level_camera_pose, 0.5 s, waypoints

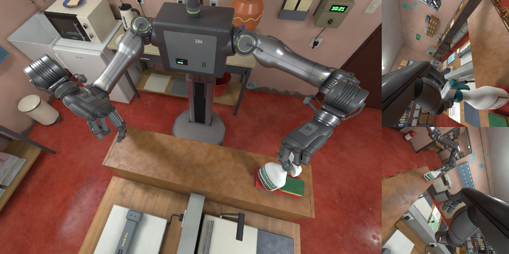R -294 510 249, 6 84 -54, 97 -17 -15, 60, tips 18 17 148, 29 94 150, 7 95 149, -12 48 78, -26 47 70. L 309 591 172, 6 86 -51, 94 12 31, 18, tips 18 -31 148, 28 -67 149, 8 -68 149, -12 -52 66, -26 -50 60. Camera 860, -4 88 47, 100 5 0
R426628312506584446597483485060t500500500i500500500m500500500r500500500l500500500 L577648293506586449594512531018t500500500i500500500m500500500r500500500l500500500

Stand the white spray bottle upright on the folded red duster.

R427627312507584446597483485060t500499500 L577650293506586449594512531003t500470490i497514494m499514494
